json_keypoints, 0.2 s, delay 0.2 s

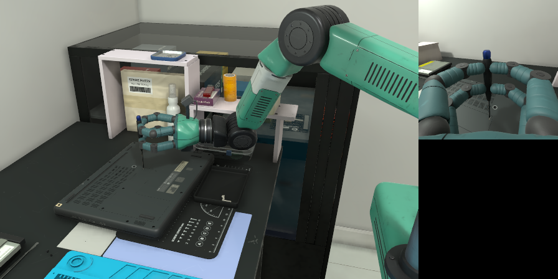R 280 697 910, -31 95 0, 95 31 0, 5, tips 19 -11 130, 18 10 130, -18 10 130, -18 -11 130. Camera -444 314 1280, 87 24 -44, 27 -96 0
{"arm": {"points": [316.7, 582.9, 909.9, 268.0, 693.3, 910.4, 291.8, 700.9, 910.5], "thumb": [18.6, -11.1, 129.7], "index": [18.4, 9.9, 130.1], "middle": [-18.4, 10.3, 129.8], "ring": [-18.4, -11.2, 129.7]}}

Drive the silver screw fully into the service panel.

{"arm": {"points": [316.8, 582.6, 911.3, 270.5, 693.8, 911.4, 289.6, 699.9, 911.4], "thumb": [18.5, -0.4, 122.7], "index": [18.4, -8.1, 117.2], "middle": [-18.4, -8.7, 116.0], "ring": [-18.4, 9.6, 113.9]}}
